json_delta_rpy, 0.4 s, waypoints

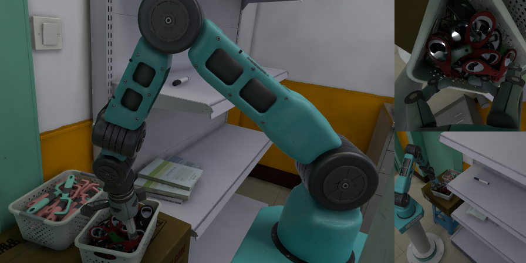R 435 72 807, 7 -30 -95, 82 -53 23, 28, tips 0 -23 107, 19 81 113, 0 19 109, -19 78 115. Camera 43 560 1299, 40 -85 -34, -89 -45 10

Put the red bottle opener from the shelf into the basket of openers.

{"arm": {"position": {"x": 0.1, "y": 0.0, "z": 11.5}, "rotation": {"roll": 0.1, "pitch": -0.1, "yaw": -0.7}, "grip": 0.38, "thumb": {"thumb_x": 0.0, "thumb_y": -6.9, "thumb_z": 0.9}, "index": {"index_x": 0.0, "index_y": 5.1, "index_z": -3.9}, "middle": {"middle_x": 0.0, "middle_y": 8.8, "middle_z": 0.0}, "ring": {"ring_x": 0.0, "ring_y": 7.6, "ring_z": -5.8}}}
